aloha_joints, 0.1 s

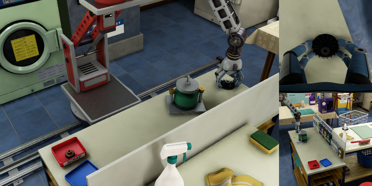R joints -27 82 62 1 36 -34, 784 308 15, 0 0 -100, 50 87 0, 68, tips 18 -43 147, 18 41 147, -18 41 147, -18 -41 147. Torso joints 565. Base. Camera 1548 -766 911, -65 45 -61, 57 82 0
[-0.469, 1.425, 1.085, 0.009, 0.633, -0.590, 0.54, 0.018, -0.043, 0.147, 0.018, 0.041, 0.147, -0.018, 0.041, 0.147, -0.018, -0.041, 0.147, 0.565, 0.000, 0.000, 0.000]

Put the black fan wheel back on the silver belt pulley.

[-0.469, 1.425, 1.086, 0.010, 0.632, -0.590, 0.39, 0.018, -0.029, 0.145, 0.018, 0.015, 0.142, -0.018, 0.014, 0.142, -0.018, -0.013, 0.141, 0.565, 0.000, 0.000, 0.000]
